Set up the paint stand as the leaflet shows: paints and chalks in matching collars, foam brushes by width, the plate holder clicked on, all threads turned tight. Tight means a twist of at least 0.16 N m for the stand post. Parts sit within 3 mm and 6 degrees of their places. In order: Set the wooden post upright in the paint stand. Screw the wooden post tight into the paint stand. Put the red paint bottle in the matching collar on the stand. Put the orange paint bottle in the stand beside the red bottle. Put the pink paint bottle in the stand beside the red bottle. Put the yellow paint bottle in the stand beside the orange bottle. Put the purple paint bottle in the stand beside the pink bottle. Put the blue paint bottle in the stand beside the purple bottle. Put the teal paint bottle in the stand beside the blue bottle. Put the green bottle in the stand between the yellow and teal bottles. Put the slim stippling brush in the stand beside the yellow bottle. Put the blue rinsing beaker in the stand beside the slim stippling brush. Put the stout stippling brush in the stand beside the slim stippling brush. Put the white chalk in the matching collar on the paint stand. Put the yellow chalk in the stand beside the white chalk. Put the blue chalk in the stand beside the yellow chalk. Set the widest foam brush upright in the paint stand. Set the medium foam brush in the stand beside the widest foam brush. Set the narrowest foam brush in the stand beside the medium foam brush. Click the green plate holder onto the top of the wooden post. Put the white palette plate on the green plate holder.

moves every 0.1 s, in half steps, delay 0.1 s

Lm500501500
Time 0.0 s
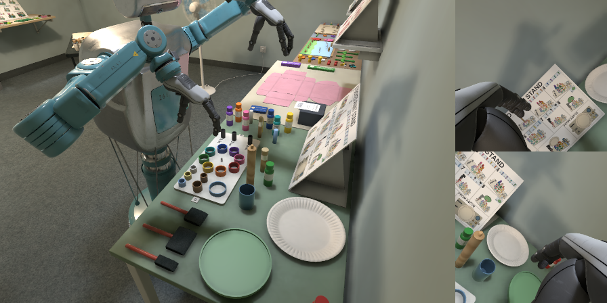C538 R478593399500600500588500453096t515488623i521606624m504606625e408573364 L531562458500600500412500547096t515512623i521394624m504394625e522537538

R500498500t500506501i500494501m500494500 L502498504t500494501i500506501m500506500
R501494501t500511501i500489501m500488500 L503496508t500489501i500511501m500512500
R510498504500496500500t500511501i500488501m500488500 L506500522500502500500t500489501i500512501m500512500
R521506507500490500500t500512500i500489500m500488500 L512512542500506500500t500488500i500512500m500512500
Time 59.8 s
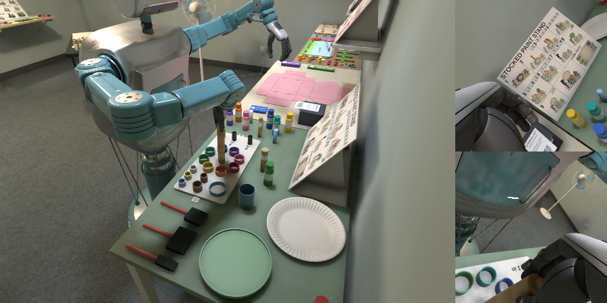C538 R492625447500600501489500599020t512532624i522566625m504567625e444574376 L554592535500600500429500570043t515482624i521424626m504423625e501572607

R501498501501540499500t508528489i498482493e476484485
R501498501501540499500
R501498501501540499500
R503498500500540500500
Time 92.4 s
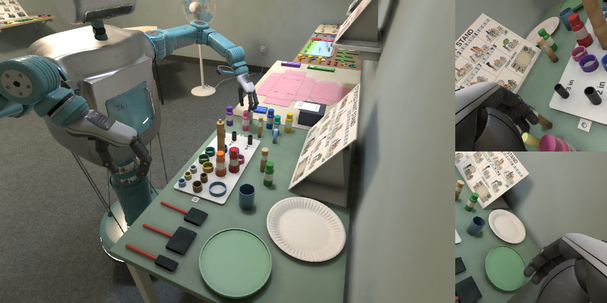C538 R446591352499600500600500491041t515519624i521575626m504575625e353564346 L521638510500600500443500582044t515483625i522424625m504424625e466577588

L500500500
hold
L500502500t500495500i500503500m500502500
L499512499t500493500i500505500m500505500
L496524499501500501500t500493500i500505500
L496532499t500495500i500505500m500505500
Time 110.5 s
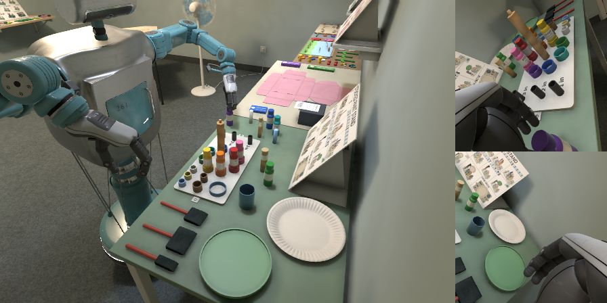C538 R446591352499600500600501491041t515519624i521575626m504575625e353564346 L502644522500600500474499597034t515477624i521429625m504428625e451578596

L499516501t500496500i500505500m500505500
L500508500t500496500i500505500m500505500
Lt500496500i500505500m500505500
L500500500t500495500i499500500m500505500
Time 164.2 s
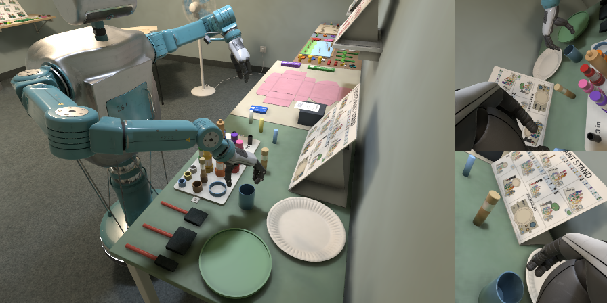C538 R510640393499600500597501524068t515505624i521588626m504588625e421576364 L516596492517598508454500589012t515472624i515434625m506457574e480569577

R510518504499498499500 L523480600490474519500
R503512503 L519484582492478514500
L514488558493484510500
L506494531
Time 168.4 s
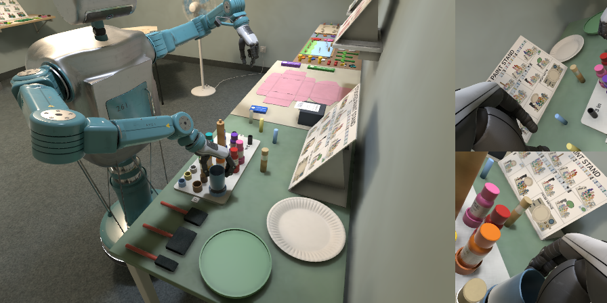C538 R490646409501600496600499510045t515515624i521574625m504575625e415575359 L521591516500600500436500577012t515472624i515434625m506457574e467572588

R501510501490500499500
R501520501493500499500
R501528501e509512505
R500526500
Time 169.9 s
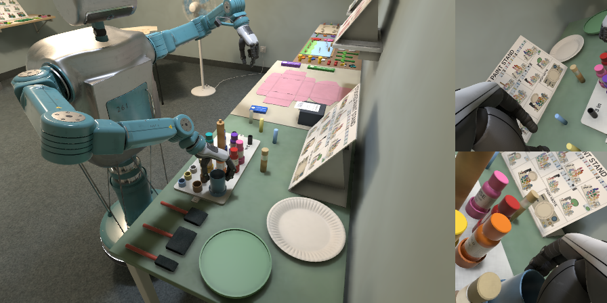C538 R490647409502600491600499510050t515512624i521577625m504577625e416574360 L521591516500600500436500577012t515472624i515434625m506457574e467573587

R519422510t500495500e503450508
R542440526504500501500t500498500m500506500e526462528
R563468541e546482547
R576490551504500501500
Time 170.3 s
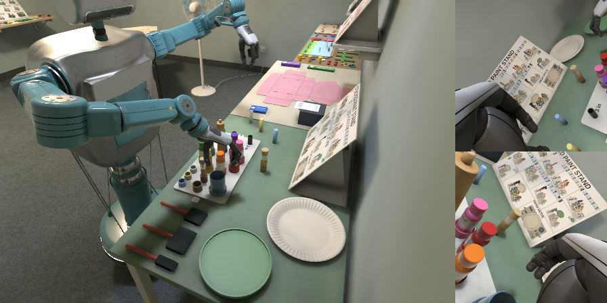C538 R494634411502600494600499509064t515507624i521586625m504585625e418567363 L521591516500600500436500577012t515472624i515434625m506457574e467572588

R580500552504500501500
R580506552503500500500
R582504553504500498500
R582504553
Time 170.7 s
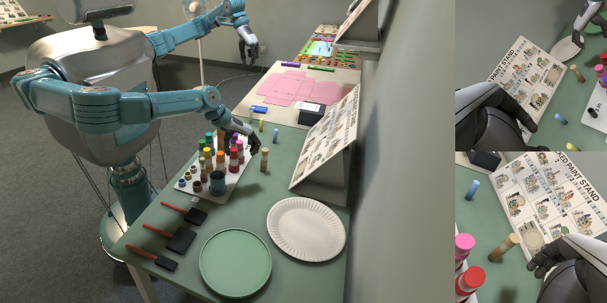C538 R513634424500600497600500509064t515507624i521586625m504586625e434571381 L521591516500600500436500577012t515472624i515434625m506457574e467572588

R579504551504500498500
R570504545e533542584
R557506536e526546577
R536512520501502499500
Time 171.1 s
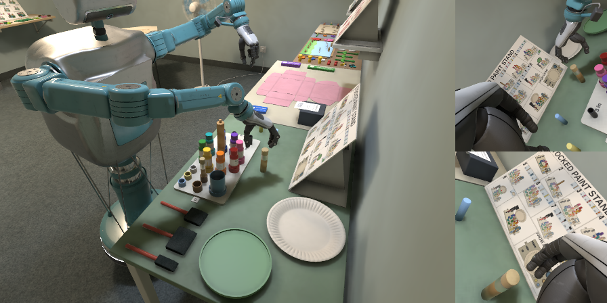C538 R527634433500600500600500509064t515507624i521586625m504586625e440577395 L521591516500600500436500577012t515472624i515434625m506457574e467572588

R517516508
hold
hold
R500502500
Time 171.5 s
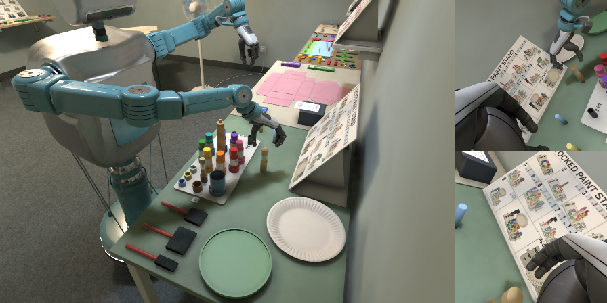C538 R532637436500600500600500508064t515507624i521586625m504586625e442581403 L521591516500600500436500577012t515472624i515434625m506457574e467572588

hold
hold
hold
R500502500t500507500i500495500m500495500
R500506500500498500500
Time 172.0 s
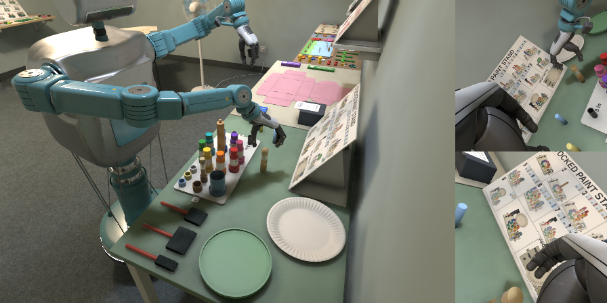C538 R532637436500600500600500508061t515509624i521585625m504585625e442581403 L521591516500600500436500577012t515472624i515434625m506457574e467572588

R500508500t500506500i500495500m500495500
R500506500t500504500i500495500m500495500
R500506500t500504500i500495500m500495500
R499508501t500504500i500495500m500495500
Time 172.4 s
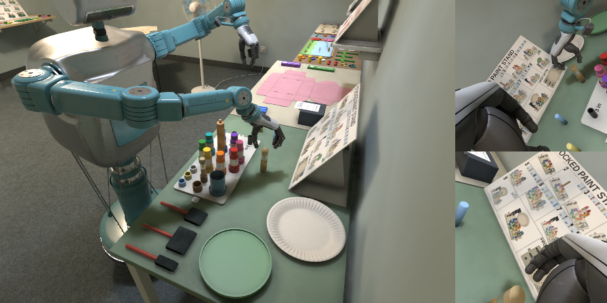C538 R532638436500600500600500509048t515515624i521578625m504578625e442582403 L521591516500600500436500577012t515472624i515434625m506457574e467572588

R499516501t500504500i500495500m500495500
R500528500t500504500i500495500m500495500
R501542499t500504500i500495500m500495500
R500550500t500504500i500495500m500495500e496538513
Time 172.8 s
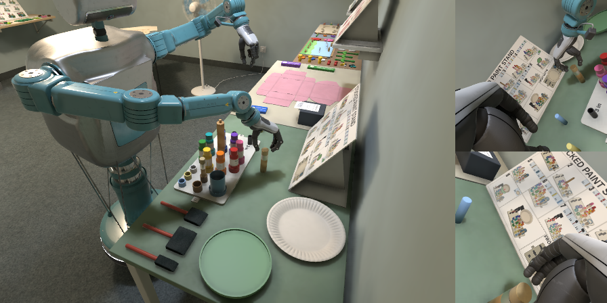C538 R532643436500600500600500509038t515520624i521573625m504572625e442584403 L521591516500600500436500577012t515472624i515434625m506457574e467572588

R499542501t500504500i500495500m500495500
R500530500t500504500i500495500m500495500
R501514499t500504500i500495500m500495500
Rt500504500i500495500m500495500
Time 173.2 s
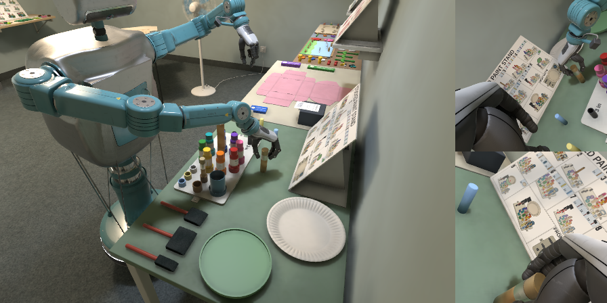C538 R532651436500600500600500509026t515525624i521566625m504565625e442591406 L521591516500600500436500577012t515472624i515434625m506457574e467572588

R500500500t500504500i500495500m500495500
Rt500504500i500495500m500495500
Rt500501500i500499500m500499500
R500498500t500506499i500497499m500499499
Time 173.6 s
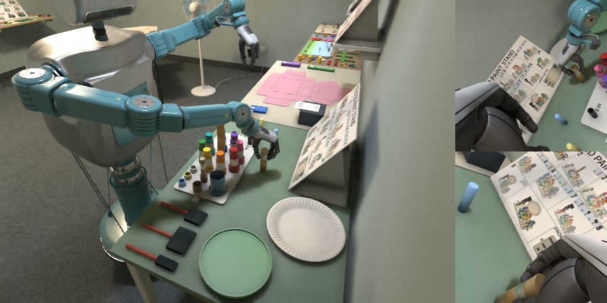C538 R532651436500600500600500509021t516526625i521562626m504561626e442591406 L521591516500600500436500577012t515472624i515434625m506457574e467572588

R500496500t500511497i500494498m500498498
R500490500t501514496i500492497m500496498
R497482497
R487472485500508500500t501513496i499491497m501494498
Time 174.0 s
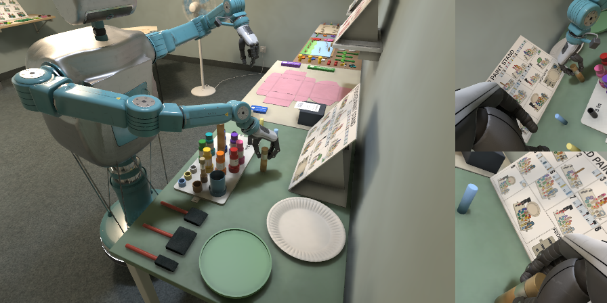C538 R532649436500600500600500509018t515528624i522562625m504562625e442590406 L521591516500600500436500577012t515472624i515434625m506457574e467572588

R475466468500516500500t501513497
R459460447500524500500
R443456432501530501500
R435452429500534503500e464460410
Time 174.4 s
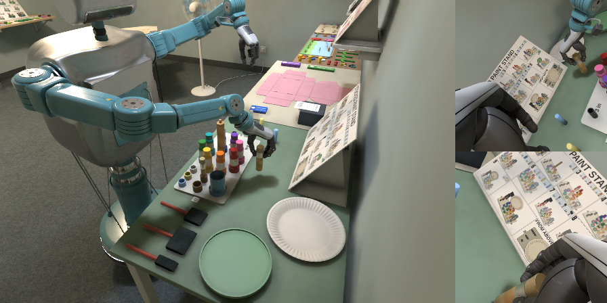C538 R524640426501600500600499492018t515528624i521561625m504561625e437584388 L521591516500600500436500577012t515472624i515434625m506457574e467572588

R431452434500534503500e462458422
R424452444500534503500e459462430
R418450449501534501500e458466437
R413450461500534503500
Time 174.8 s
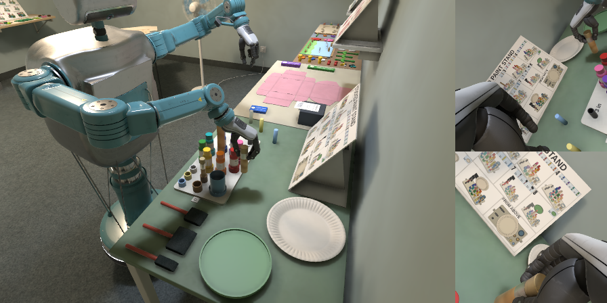C538 R510631415501600500596499471018t516528624i521561625m504561625e431578376 L521591516500600500436500577012t515472624i515434625m506457574e467572588

R410450469500534503500
R408450481499534501500
R404454491500534503500
R401468499500534503500e480474483
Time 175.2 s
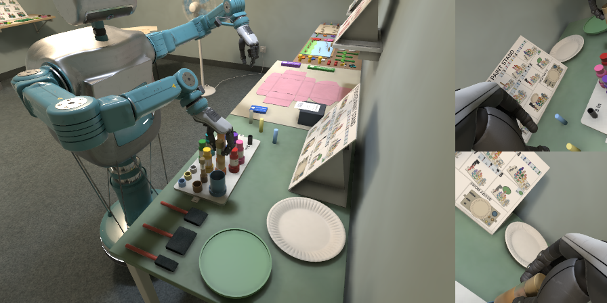C538 R488619409501600500584499445018t516528624i521561625m504561625e421570364 L521591516500600500436500577012t515472624i515434625m506457574e467572588

R405490503500534503500e489484492
R432536504499534504500e504512501
R460576504500534503500e519526515
R483588503500530503500e523524519
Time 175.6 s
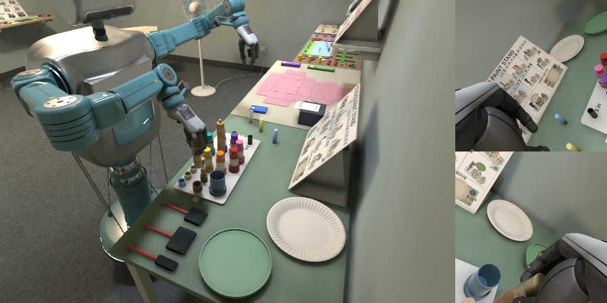C538 R473626410501600500567500426018t516528624i521561625m504561625e420571364 L521591516500600500436500577012t515472624i515434625m506457574e467572588

R494574500500522503500e520526519
R499554501499514501500e514526514
R500534500
R499518501500502500500
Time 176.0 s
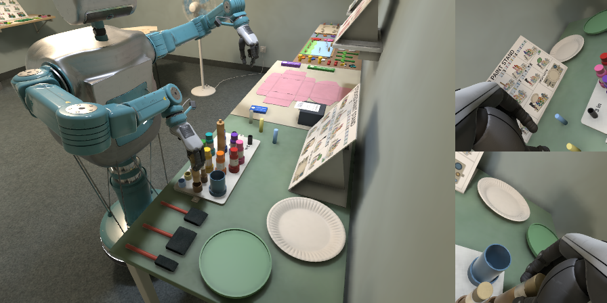C538 R472638410500600500558500419018t516528624i521561625m504561625e424576367 L521591516500600500436500577012t515472624i515434625m506457574e467572588

hold
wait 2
R503502500
R503510500500500503500
R501530501
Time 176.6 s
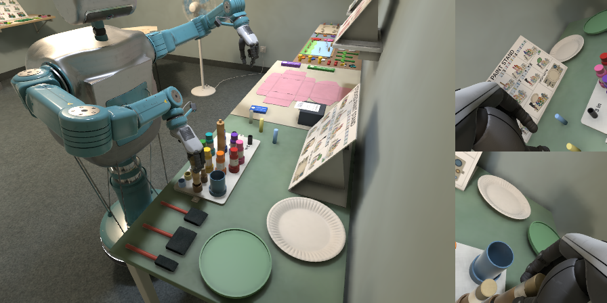C538 R472639410500600500558500419018t516528624i521561625m504561625e424577367 L521591516500600500436500577012t515472624i515434625m506457574e467572588

R499544501
R499540501
R500526500
R500512500
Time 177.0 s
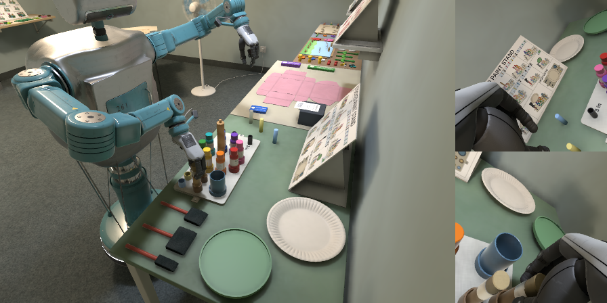C538 R472646410499600500558501418018t516528624i521561625m504561625e424581368 L521591516500600500436500577012t515472624i515434625m506457574e467572588

hold
hold
hold
Lt500504501i500494502m500500505
Lt499516502i500482502m499496521
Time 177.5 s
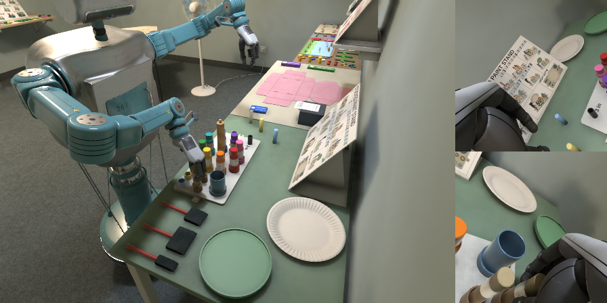C538 R472648410499600500558500419018t516528624i521561625m504561625e424582368 L521591516500600500436500577012t515472624i515434625m506457574e467572588

Lt500529501i502471501m498475542
Lt500533498i502469498m498452543
Lt500524497i505479497m499444527
Lt500513497m500465508
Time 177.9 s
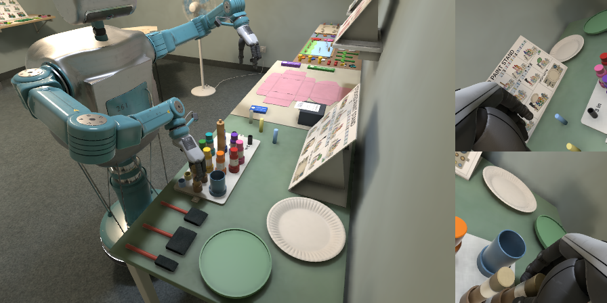C538 R472648410499600500558500419018t516528624i521561625m504561625e424582368 L521591516500600500436500577065t515499626i517404627m504434617e467572588

Lm500481500
hold
Rt501511497i500494498m500497499 Lt500498501i501505501m500504500
Rt500504499i500498499m500499499 L500498500t500492501i501510501m500512500
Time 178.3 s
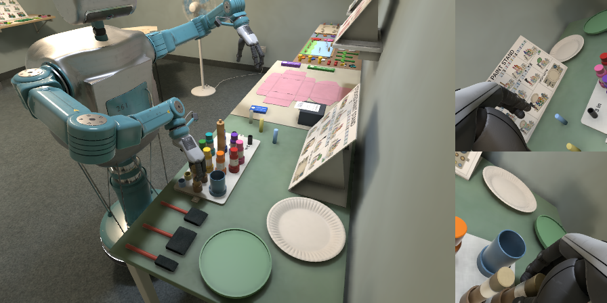C538 R472648410499600500558500419018t516528624i521561625m504561625e424582368 L521591516500600500436500577096t515512623i521395624m504395625e467572588

R500498500t500499500i500501500m500501500 L501498501t500488501i500514500m500512500
R500492500t500499500i500501500m500501500 L503508503500502500500t500487501i500511500m500512500
R500482500t500498500i500502500m500502500 L503524506500504500500i500511500m500512500
R500466500t500498500i500502500m500502500e501474499 L506540508500506500500i500513500m500512500
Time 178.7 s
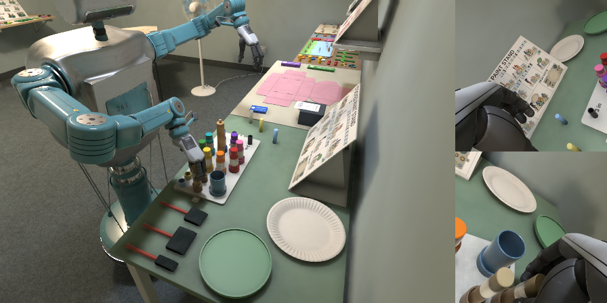C538 R472647410499600500558501419022t515526625i521563625m504563625e424581368 L521592516500600500436500577072t515498627i521411625m504411625e467573588

R501448499500498500500t500495500i500506500m500507500 L506548508500506500500t500497498i500512500m500512500
R497426489500490500500t500495500i500508500m500508500 L506552511500506500500t500493499i500512500m500512500
R490414476500480500500 L506552511500508500500t500490500i500505500m500505500
R479420455500472500500t500499500 L504554510500508500500t500489500i500504500m500504500
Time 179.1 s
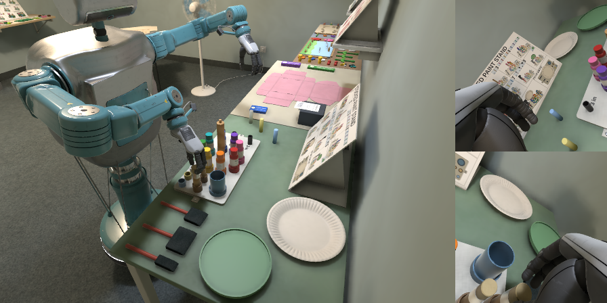C538 R472634408499600500562500422034t515522624i522570625m504570625e420572364 L523603518500600500440500580050t515492624i521426626m504426625e464575590

R472432437500470500500e411458434 L506554508500508500500t500489500
R467442424500468500500e392466433 L507554510500508500500t500499500i500503500
R466446420500468500500e383478440 L507552510500506500500t500496499i500505499m500503499
R464448419500468500500e377486452 L507554510500506500500t500496500i501500500m500501500
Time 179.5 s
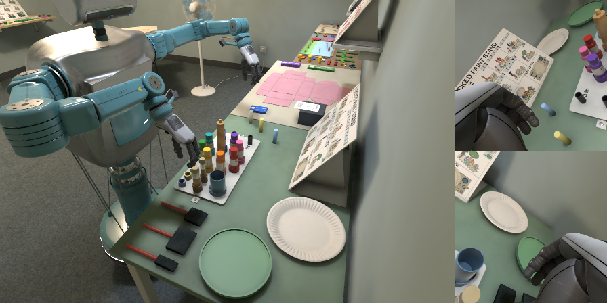C538 R466621397500600500576500436036t515521624i522572625m504572625e405566353 L524613520500600500445500583038t515482625i521429625m504428625e462576591

R466446420500468500500 L506554508500508500500t500496500i500501500m500501500
R466446420501468501500 L506554511500508500500t500492499i500503500m500502500
R466448420501468501500 L506554511501508499500t500499500i500499500m500499500
R464448419500468500500 L507552510501506499500i500497500
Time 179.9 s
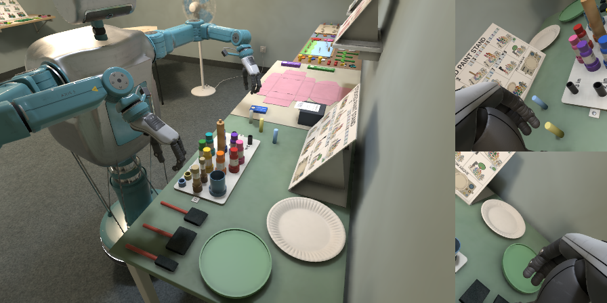C538 R459609380500600500590500455036t515521624i522572625m504572625e379565345 L525625522499600500449500586032t515478624i521432625m504430625e462576591

R464446419499468499500 L506552508500506500500
R464448419500468500500 L504554510500508500500
R467450421500470500500 L506552511500508500500
R473458436500476500500 L506546508500506500500
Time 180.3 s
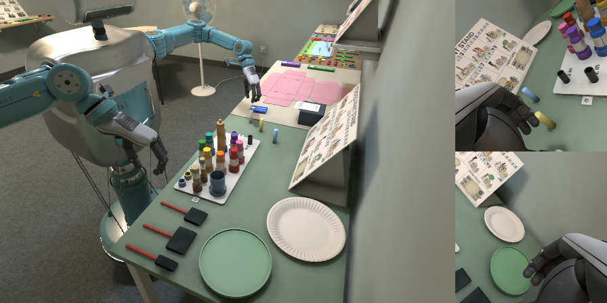C538 R450597360500600501598500480036t515521624i522572625m504572625e357567344 L527638524500600500455500589034t515478624i521429625m504429625e463577590

R481470454499482501500 L504538504500504500500
R490484476499490501500 L503526503
L501516501500502500500
hold
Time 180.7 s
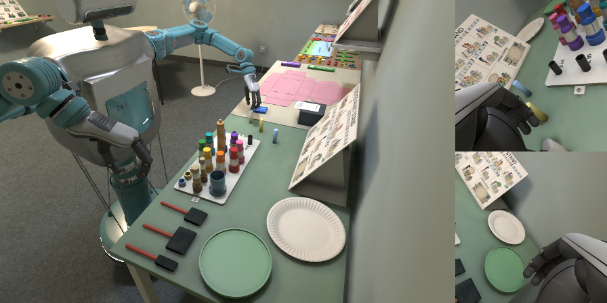C538 R446591352500600500600500492036t515521624i522572625m504572625e355568345 L528645525500600500457500590034t515478624i521429625m504429625e465578589

hold
hold
hold
L499514499t500497500i500502500m500503500
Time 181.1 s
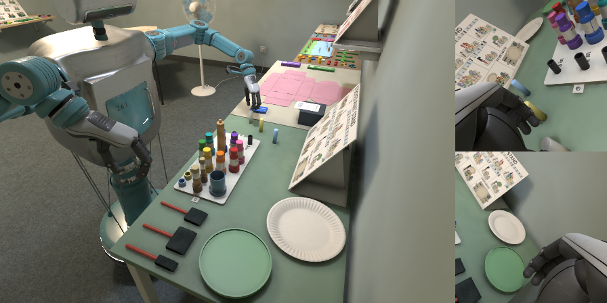C538 R446591352500600500600500491036t515521624i522572625m504572625e355568345 L528645525500600500458500591034t515478624i521429625m504429625e465578589

L500526497t500495500i500504500m500505500
L501534499499500499500t500495500i500504500m500505500
L500532500t500496500i500504500m500505500
L499526501t500496500i500504500m500505500
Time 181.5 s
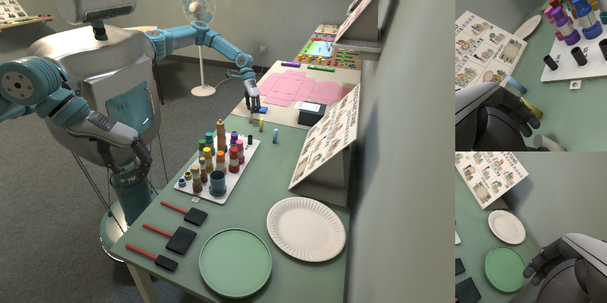C538 R446591352500600500600500491036t515521624i522572625m504572625e355568345 L528652525500600500458500591024t515473624i521433625m504434625e466579588

L500518500t500496500i500504500m500505500
Lt500496500i500505500m500505500
Lt500496500i500505500m500505500
Lt500496500i500505500m500505500
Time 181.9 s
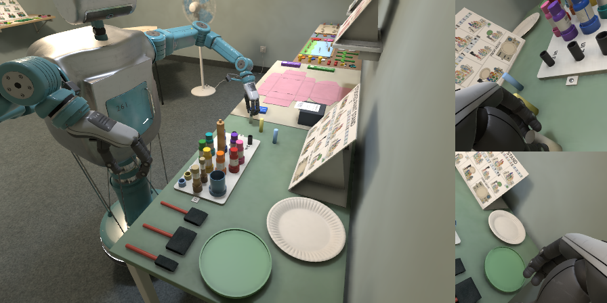C538 R446591352500600500600500491036t515521624i522572625m504572625e355568345 L528654525500600500457500591014t516468624i521439625m504440626e467579588

Lt500501500i500505500m500501500
Li500505500
L500492500t500494498i500502499m500503499
L500482500t501487497i499503498m500504498
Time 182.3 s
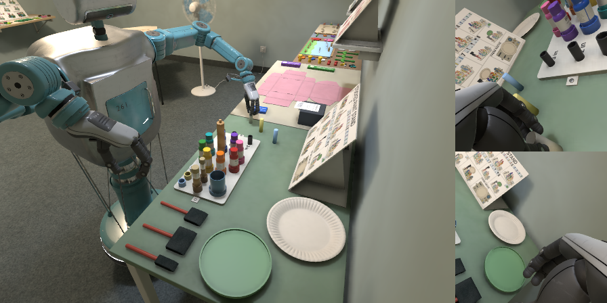C538 R446591352500600500600500491036t515521624i522572625m504572625e355568345 L527654525500600500458500591013t515470625i521442626m504441626e467579588

L498464496500502500500t501490498i499502499m500503499
L491450489500504500500t500491498i499504499m500503499
L477440464500508500500i500506498m500504498
L458442437501510501500
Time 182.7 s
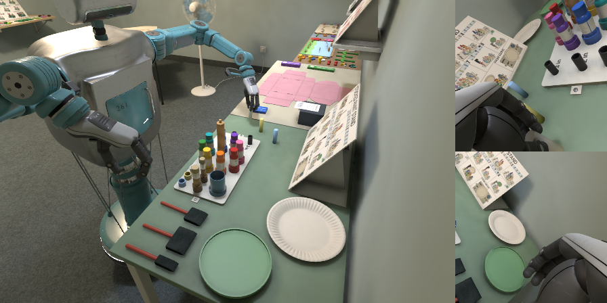C538 R446591352500600500600500491036t515521624i522572625m504572625e355568345 L525644522500600500460501592010t516467624i521441626m504441626e465578589

L446450421501512501500t500491497
L443460415500512500500
L442466414500512500500t501489497m501505499
L440466412499512501500t501488496i499507497m501505498
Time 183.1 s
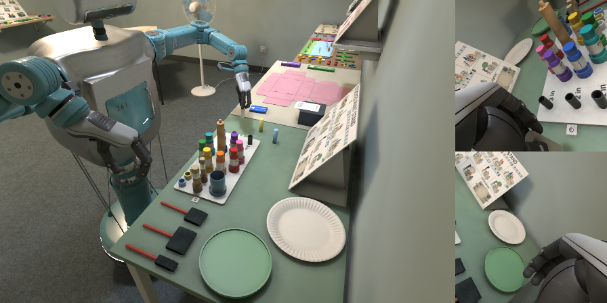C538 R446591352500600500600500491036t515521624i522572625m504572625e355568345 L513634504501600501469500595010t515467624i521442625m504442625e469577587

L441466411499512501500t501487496
L441466411500512500500e547494462
L440468412500510500500e551490452
L440468412499510501500
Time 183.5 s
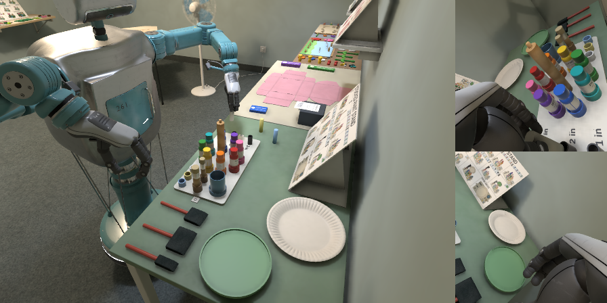C538 R446591352500600500600500491036t515521624i522572625m504572625e355568345 L500627485501600501477499597010t516466624i521442625m504442625e478576578

L440468412499512501500
L442468414499512501500
L441466411497512500500t500489497i500506498
L441466411499512499500t500491498i500505499m500504498e550478407
